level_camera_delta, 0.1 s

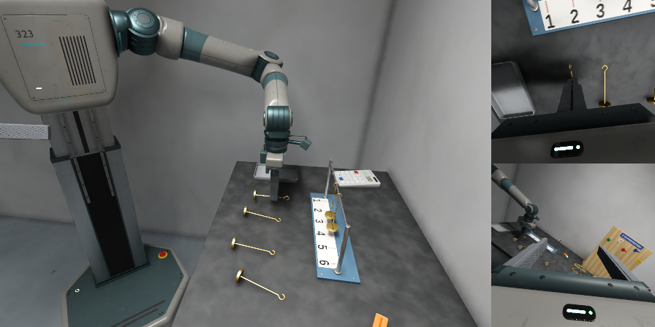R -343 152 384, 99 7 9, 11 -40 -91, 128. L 90 512 734, 1 100 0, -18 1 -98, 2. Camera 541, 0 47 88, 100 0 0

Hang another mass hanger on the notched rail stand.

R499500500500500500500 L504463501497500478498
